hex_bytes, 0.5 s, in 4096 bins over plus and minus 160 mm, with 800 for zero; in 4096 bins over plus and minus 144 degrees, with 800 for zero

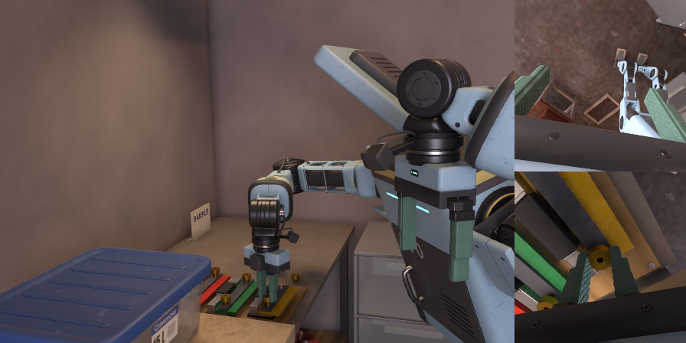R 9 527 1220, 0 100 0, 75 0 -66, 23. L 213 225 632, 0 100 -1, -21 1 98, 110. Base. Camera 589, -1 17 98, 100 3 0

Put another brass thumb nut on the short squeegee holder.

8007FF8048007FCABDD82800800800800800800000800800800
